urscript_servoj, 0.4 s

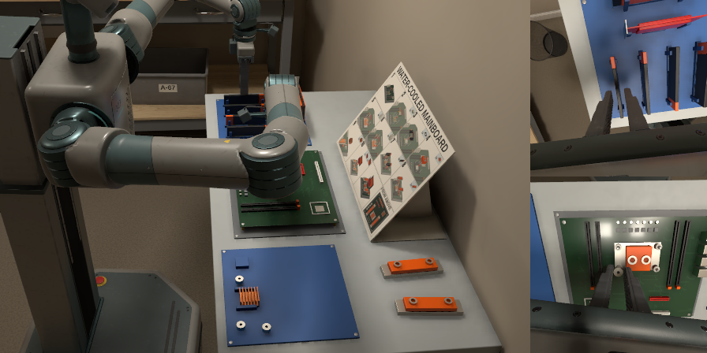R joints 103 22 -98 115 -81 83 -86, 500 -33 920, 0 0 -100, 5 100 0, 21. L joints 114 82 -107 132 97 -93 56, 403 425 923, 0 0 -100, 10 -99 0, 23. Torso joints 618. Base. Camera 444 -1229 1863, 2 79 -61, 100 0 4
servoj([1.7903, 0.3825, -1.7033, 1.9995, -1.4096, 1.4442, -1.4982]) # right
rq_move(213) # right
servoj([1.9860, 1.4264, -1.8620, 2.3010, 1.6935, -1.6215, 0.9742]) # left
rq_move(209) # left
set_torso([0.618])
set_base([0.000, 0.000, 0.0000])

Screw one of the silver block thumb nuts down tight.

servoj([1.7513, 0.3870, -1.6541, 1.9992, -1.4294, 1.4900, -2.5064]) # right
servoj([1.9871, 1.4264, -1.8611, 2.3006, 1.6950, -1.6231, 0.9740]) # left
set_base([0.000, 0.000, -0.0001])
